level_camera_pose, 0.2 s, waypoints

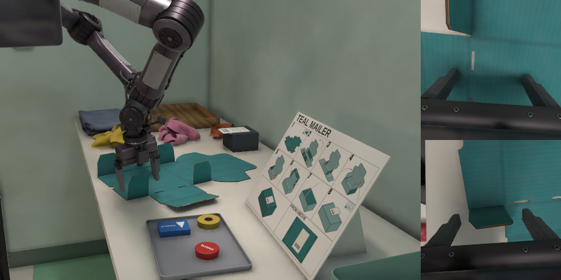R -200 480 1243, 3 99 14, 82 -10 56, 100. L -211 519 1481, 12 99 8, 57 0 -82, 105. Base. Camera 535, 0 27 96, 100 -1 0
R450620561503599514582490556100 L447630620512599508557500418105 B500500500

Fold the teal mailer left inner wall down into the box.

R451620561502599514582490556100 L447633621512599508557500418105
